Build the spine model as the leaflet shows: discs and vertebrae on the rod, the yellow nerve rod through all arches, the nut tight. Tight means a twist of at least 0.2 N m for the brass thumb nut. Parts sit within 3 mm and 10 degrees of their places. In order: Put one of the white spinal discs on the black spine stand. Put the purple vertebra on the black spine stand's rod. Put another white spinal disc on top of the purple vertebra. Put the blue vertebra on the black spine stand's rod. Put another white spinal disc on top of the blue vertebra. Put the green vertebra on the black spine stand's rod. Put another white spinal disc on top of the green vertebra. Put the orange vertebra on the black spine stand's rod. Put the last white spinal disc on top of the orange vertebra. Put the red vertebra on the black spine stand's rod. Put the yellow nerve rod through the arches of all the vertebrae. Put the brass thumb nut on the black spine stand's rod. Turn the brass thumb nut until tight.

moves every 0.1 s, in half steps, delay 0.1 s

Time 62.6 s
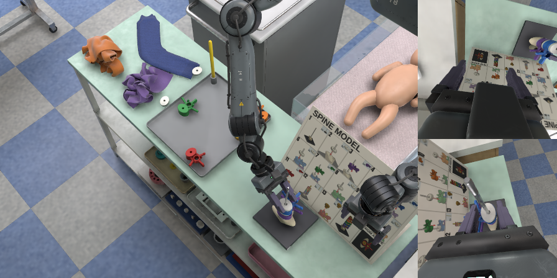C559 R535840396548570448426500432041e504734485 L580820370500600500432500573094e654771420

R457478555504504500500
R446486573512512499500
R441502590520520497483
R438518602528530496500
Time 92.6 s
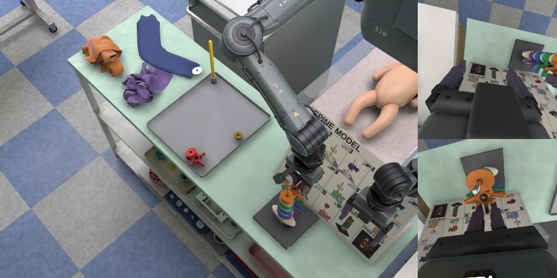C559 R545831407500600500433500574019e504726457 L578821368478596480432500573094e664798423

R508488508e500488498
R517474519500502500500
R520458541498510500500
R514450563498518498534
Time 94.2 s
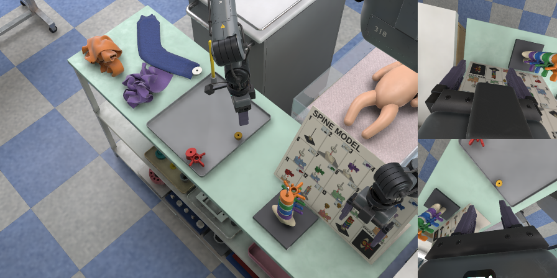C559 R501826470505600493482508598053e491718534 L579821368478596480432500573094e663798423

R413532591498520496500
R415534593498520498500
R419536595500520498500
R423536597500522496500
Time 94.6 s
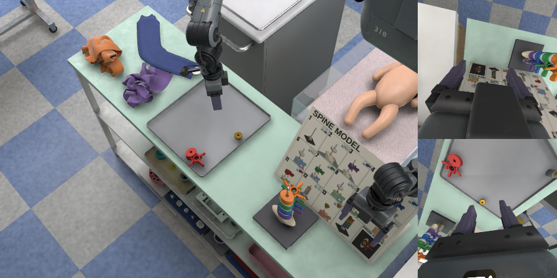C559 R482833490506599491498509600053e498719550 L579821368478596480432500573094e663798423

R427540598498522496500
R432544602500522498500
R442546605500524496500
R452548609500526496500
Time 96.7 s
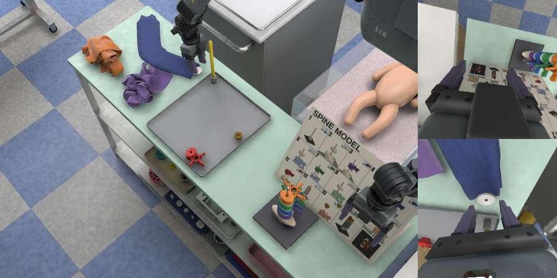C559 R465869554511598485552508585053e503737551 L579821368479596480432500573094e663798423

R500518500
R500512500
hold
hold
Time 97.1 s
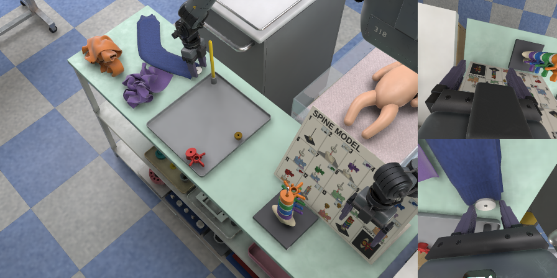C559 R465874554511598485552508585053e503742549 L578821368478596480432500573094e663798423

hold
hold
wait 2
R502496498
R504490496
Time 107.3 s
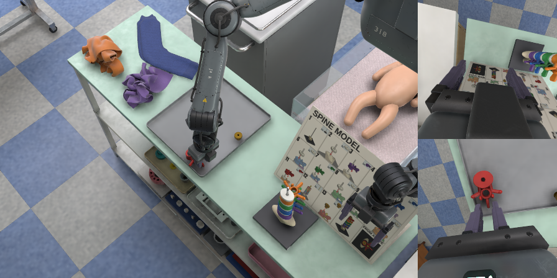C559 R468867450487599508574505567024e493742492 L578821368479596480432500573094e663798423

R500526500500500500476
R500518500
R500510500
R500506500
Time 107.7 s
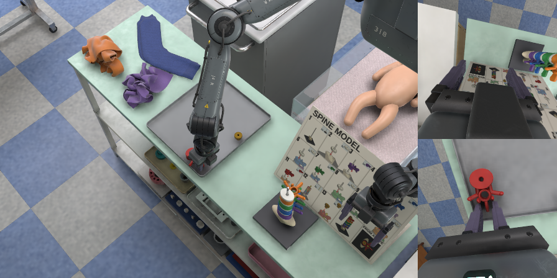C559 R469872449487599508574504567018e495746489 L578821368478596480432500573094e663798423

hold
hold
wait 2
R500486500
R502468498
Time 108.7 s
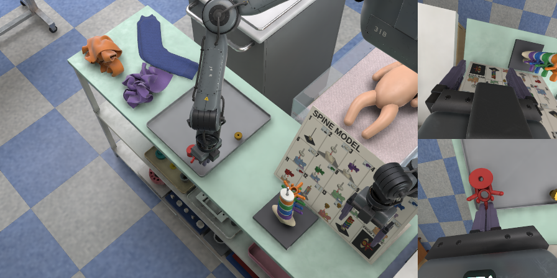C559 R472861447487599506568505573006e491739493 L578821368478596480432500573094e663798423

R587420453502438496500
R592420455502436498500
R592420455502436500500
R594422455502436500500e500446466
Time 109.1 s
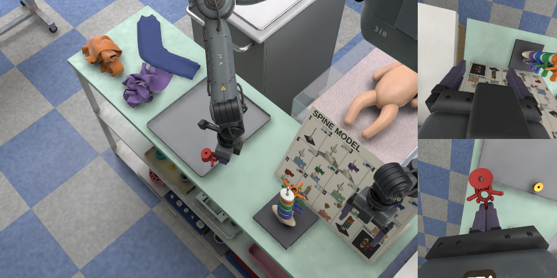C559 R491844438487599501529503596006e489726492 L578821368478596480432500573094e663798423

R593422453500438500500
R593424453500438502500
R593426451502440502500
R593428447502440504500
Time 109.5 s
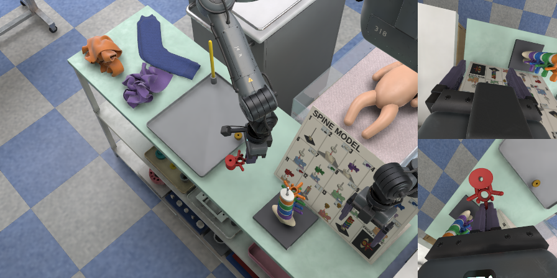C559 R511826428486599494481503598006e490715484 L578821368478596480432500573094e664797423

R589434443500444504500e532452426
R581444443500450504500
R560462455500462504500
R538478472502476502500
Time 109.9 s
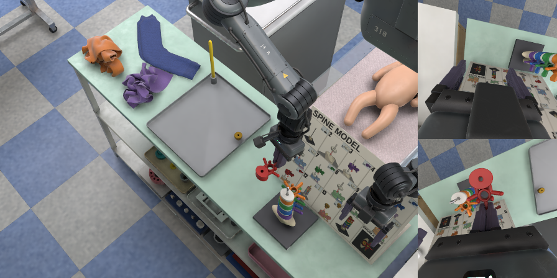C559 R531812415487599489442501581006e496706468 L579821368479596480432500573094e664797423

R519488485500488500500
R506494494
hold
R500500500500500500500
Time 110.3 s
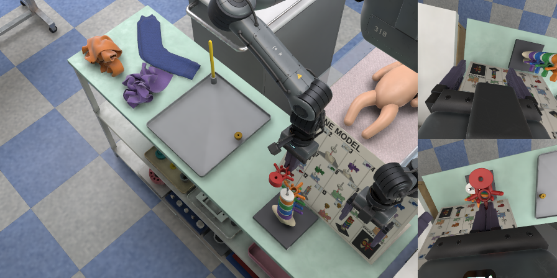C559 R536808411487598488433500574006e499704463 L578821368478596480432500573094e663797423

hold
hold
R512500495
R523500489
R535500484
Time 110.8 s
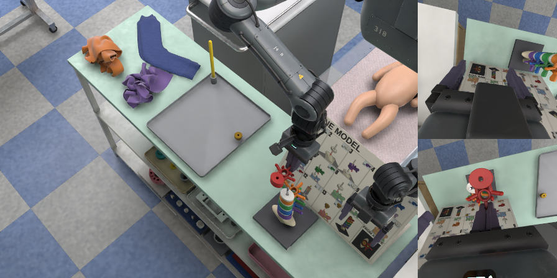C559 R538809411487598488432500574006e499704463 L578821368478596480432500573094e663797423

R539502482
R529508486
R514514493502500500500
R504522500
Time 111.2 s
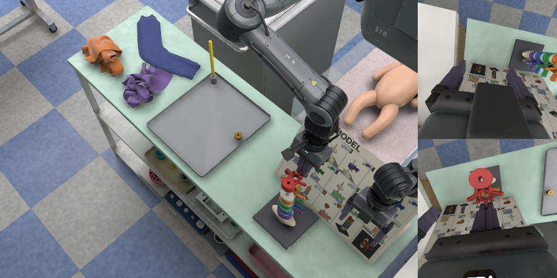C559 R545810407487598489433500574006e504705456 L579821368479596480432500573094e663797423

R500532500
R500544500
R502548500
R500534500
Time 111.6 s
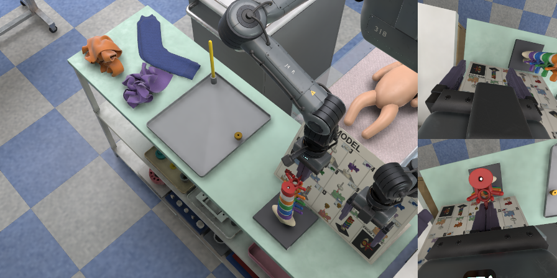C559 R545818407487599489433499574006e505711454 L578821368479596480432500573094e663797423

R500518500498498500514
hold
R500502500500500500500
R500500500
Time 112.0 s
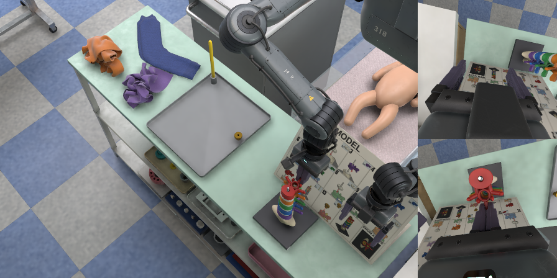C559 R545821407487599489432500573006e505714454 L578821368478596480432500573094e663797423

hold
hold
hold
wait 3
R500496500e502490498 L500496500e504494498
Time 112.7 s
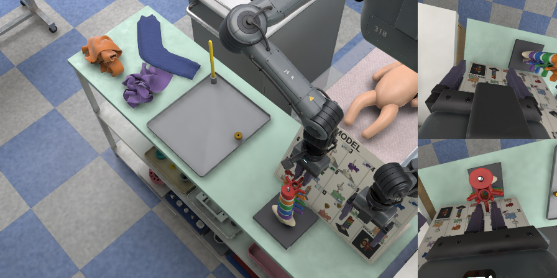C559 R545821407487599489432499573020e505714454 L578821368478596480432500573094e663797423

R500482500e502476498 L500482500e504482498
R500466500e500464500 L500466500e502468500
R500454500e500456500 L500454500e498460502
R500450500e500452502 L500450500e496458502
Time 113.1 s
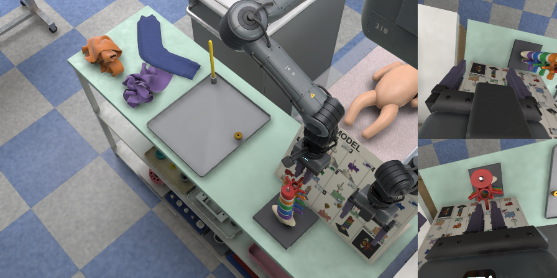C559 R545817408487599489432499573020e505709454 L579817368478596480432500573094e664794422

R500452498e500456500 L500452500e496458500
R500462498e500462500 L500462500e502458498
R500480500e502474498 L500480500e508464498
hold
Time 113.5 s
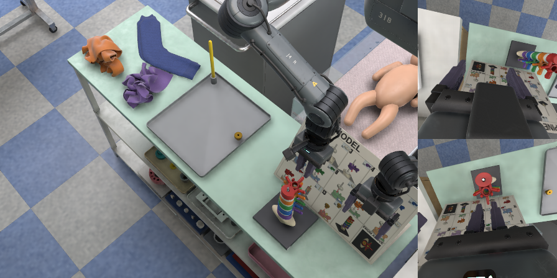C559 R545807407487599489432500573020e505700454 L578807368478596480432500573094e663784422

L500500500
hold
hold
hold
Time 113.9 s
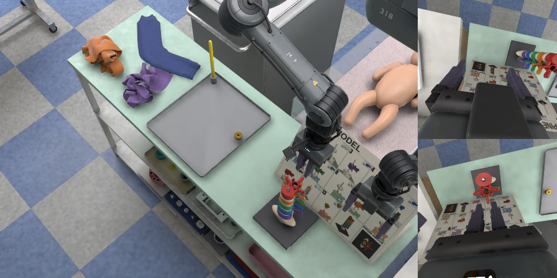C559 R545807407487599489432499573020e505698454 L578806368479596480432500573094e664782422

R491500517500500498512
R478502537502500498500
R460506566
R449508589502500498500
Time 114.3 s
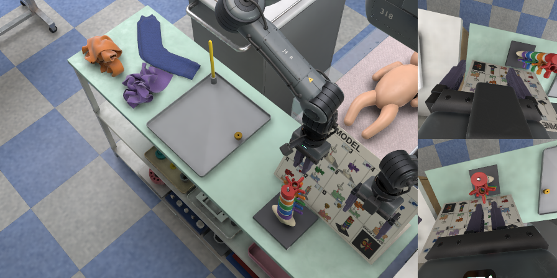C559 R542807413488599490432500573020e500698461 L578806368478596480432500573094e664782422

R442510605504500496500e446492599
R440508610504500496500e450492615
R440506612504500496500e454514641
R440506614e463524658
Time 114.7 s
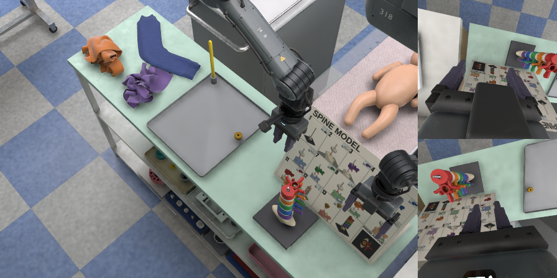C559 R530809433490599491432500573032e491697478 L578806368478596480432500573094e664783422

R441508618504500498500e480526667
R440506616504500496500e500522674
R442504613e518510671
R442502613502500498500e539510664
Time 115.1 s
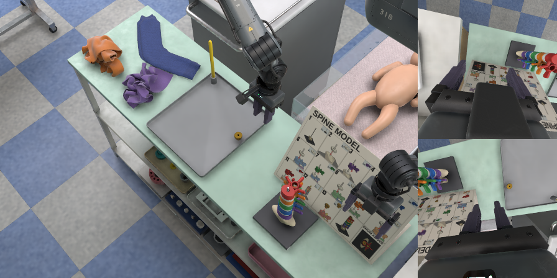C559 R517810458493600494432500573032e487702515 L578806368478596480432500573094e663783423

R442502615504500496500e553506657
R443500617
R444500615504500498500
R447500617504500498500
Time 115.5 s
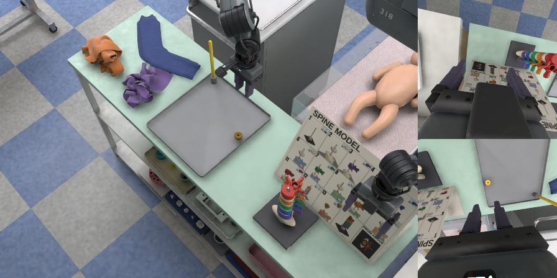C559 R505810483495600495432500573032e498703550 L578806368478596480432500573094e664782422

R444498615504500498500
R444498615504500498500
R446498615502500498500
R449496617502500498500e567500552
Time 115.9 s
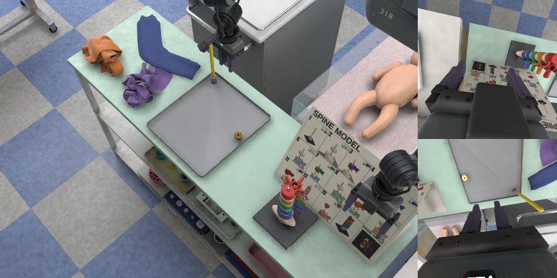C559 R493810509497600498432500573032e514702570 L578806368478596480432500573094e664782422

R450496613504500498500e552504537
R456496601504500498500e535500524
R466498574e523498515
R479498547
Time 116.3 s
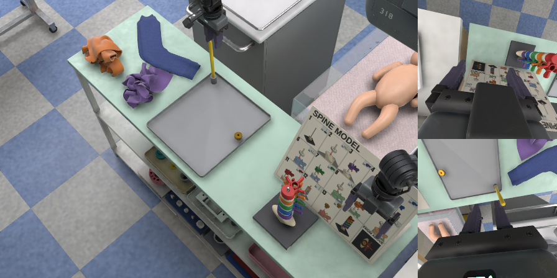C559 R482809533499600499432500573032e526702579 L578806368478596480432500573094e664782422

R489498523
R497500510
R498500502
hold
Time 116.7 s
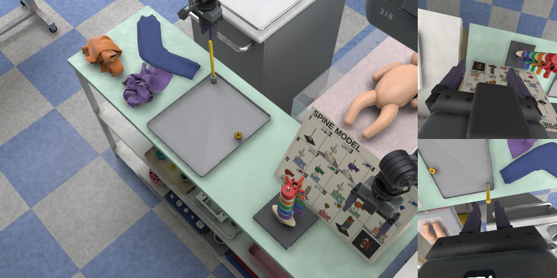C559 R479809540499600500432500573032e528701581 L578806368478596480432500573094e664782422

hold
hold
R500512502
R502524506
R502534506
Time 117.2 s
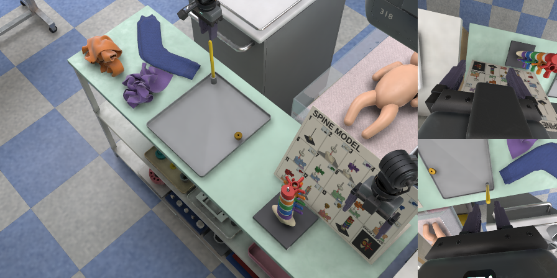C559 R479810541499600500432499573032e528701580 L578806368478596480432500573094e664782422

R500538504
R500534502
R500526500498502500474
R500518500
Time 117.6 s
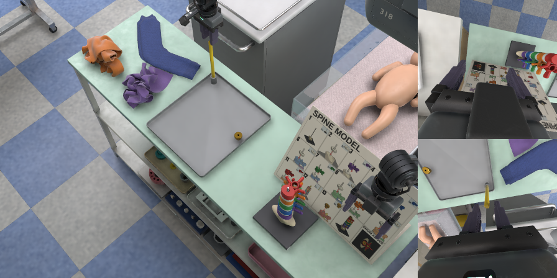C559 R479818541500600500432500573032e524702578 L578806368479596480432500573094e664782422

R500510500
R500506500
hold
hold
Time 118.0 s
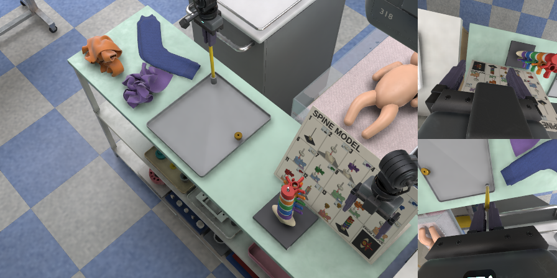C559 R479820541499600499433500574011e523702577 L578806368478596480432500573094e664782422

hold
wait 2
R502490500
R502476500
R500456500e527504516
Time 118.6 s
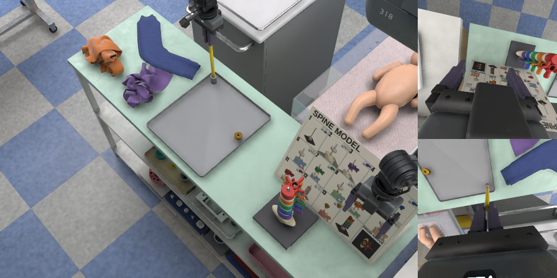C559 R479818541499600499433500574011e524702578 L578806368478596480432500573094e664782422

R500440496
R503440476
R505448452
R509456417
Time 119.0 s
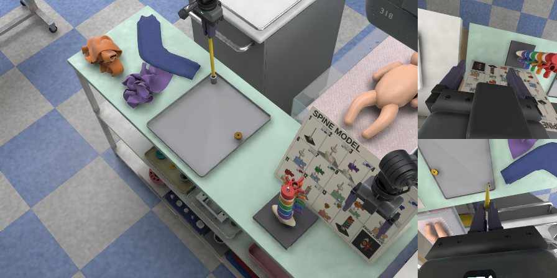C559 R480806538499600499433500574011e529702581 L578806368478596480432500573094e664782422

R512464393
R517466381
R521464379
R523460380
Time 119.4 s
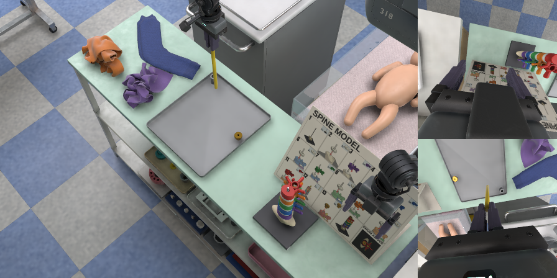C559 R483798515499600499433500574011e519701574 L578806368479596480432500573094e664782422

R525456380
R529454384
R534450388
R538446390e439474405 Le500502502
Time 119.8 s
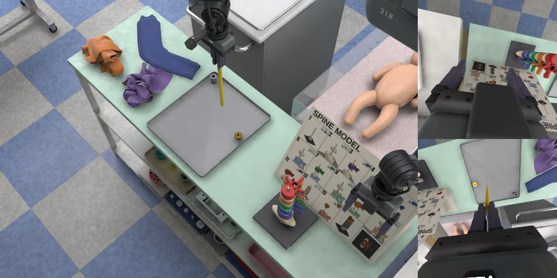C559 R489788489499600499433500574011e504699560 L578806368479596480432500573094e664782422

R540444390e446456395
R540442394e456434388
R546442395e467416386
R548442397500500498500e481410383
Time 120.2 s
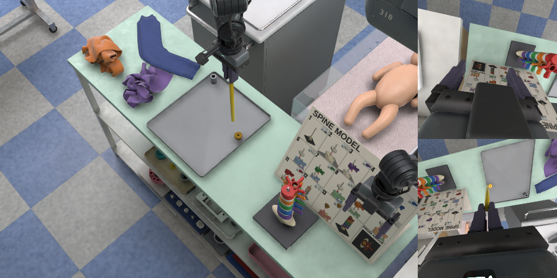C559 R498775465499600500433500574010e492690538 L578806368478596480432500573094e664783422

R550444399e495416384
R554444401e506434387
R560446400e516438391
R564452398e526438390
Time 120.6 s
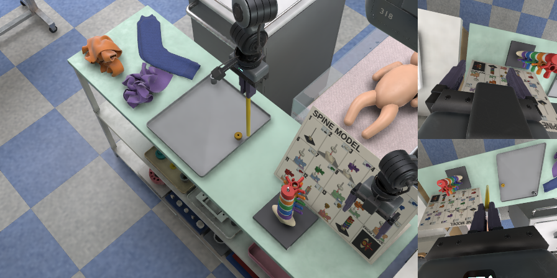C559 R510763442500600500433500574010e490672512 L578806368479596480432500573094e664782422

R566460398e532452390
R570472400e534472390
R575486402
R573502406
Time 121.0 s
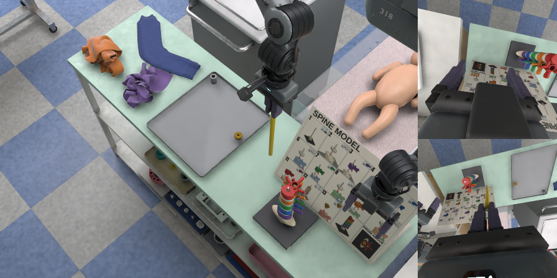C559 R525755420500600500433500574011e497661488 L578806368479596480432500573094e664782422

R567514414
R548518437
R530516460500500500500
R513510481
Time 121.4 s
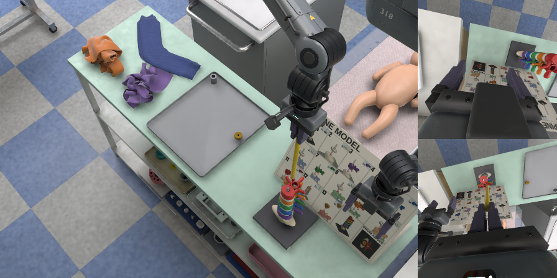C559 R538758404500600500433500574011e505663467 L579806368479596480432500573094e664782422

R506504494
hold
R500500500
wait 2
R500506500
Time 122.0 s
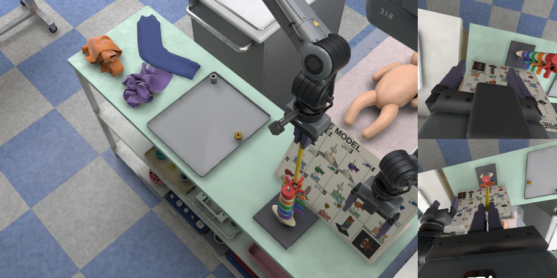C559 R539759402500600500433500574011e506664464 L578806368478596480432500573094e664782422

R500514500
R500518500
R500520500e500506496
R500526500e500508496
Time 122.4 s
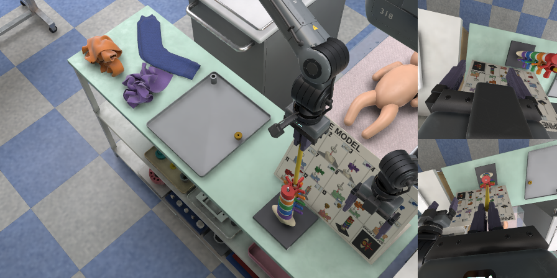C559 R539762402500600500433500574011e506666463 L578806368478596480432500573094e664782422

R500532500
R500544500
R500556500
R500564500
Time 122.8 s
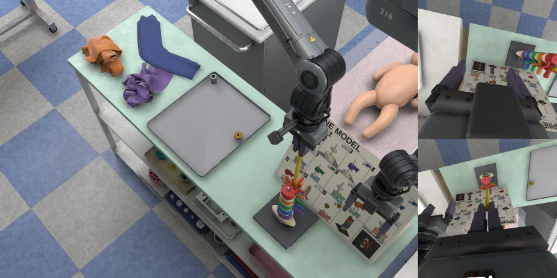C559 R539773402500600500433500574010e506671460 L578806368478596480432500573094e664783422

R500566500
R500566500
R500568500
R500568500e501540484
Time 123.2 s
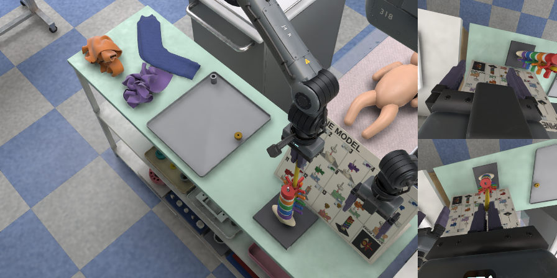C559 R539785402500600500433500574010e505679457 L578806368479596480432500573094e664783422

R500566500e503534486
R500566500
R500568500
R500564500
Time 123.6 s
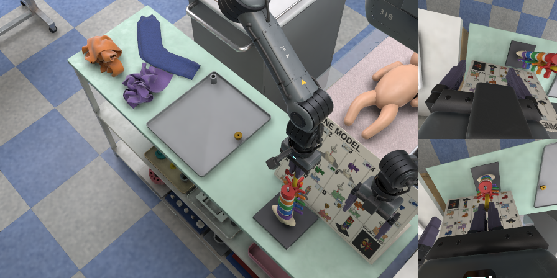C559 R539801402500600500433500574010e506688454 L578806368479596480432500573094e664783422

R500562500
R500550500
R500538500
R500524500
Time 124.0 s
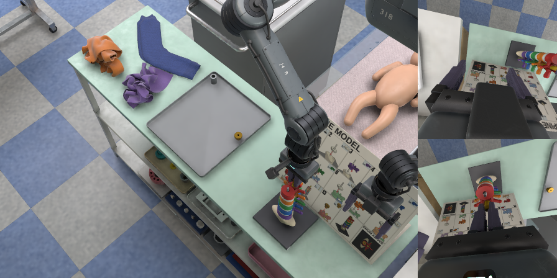C559 R539814402500600500433500574010e507698451 L578806368479596480432500573094e664783422

R500514500498500500515
R500506500500500500509
hold
hold
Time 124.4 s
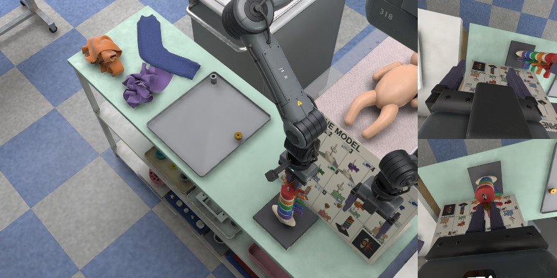C559 R539816402500600500433500574025e508700451 L578806368478596480432500573094e664783422

hold
hold
hold
R500500500500500500504
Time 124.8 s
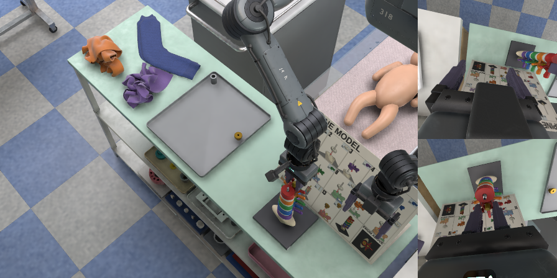C559 R539816402500600500433500574025e508700451 L578806368478596480432500573094e664783422

hold
hold
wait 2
R500484502
R500470506500496500500
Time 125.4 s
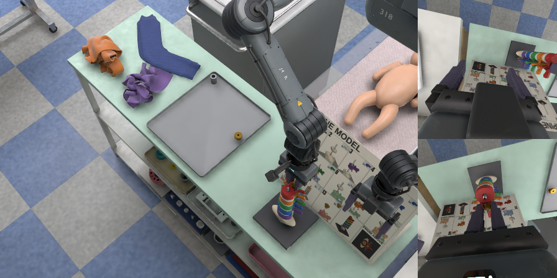C559 R539815402500600500433500574019e508700451 L578806368478596480432500573094e664783422

R494470528500478500500
R487480557500460500521
R475510588500444500500e452504565
R466540604498434498500e439550594 Le502498502
